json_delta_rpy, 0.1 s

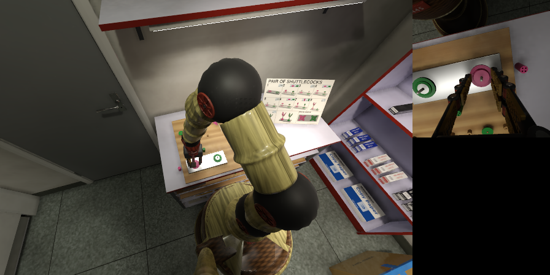R 388 104 55, 0 0 -100, 24 97 0, 42. Camera 40 169 901, 49 -19 -85, -35 -94 0

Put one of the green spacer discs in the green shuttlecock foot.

{"arm": {"position": {"x": 5.2, "y": -0.9, "z": 6.8}}}
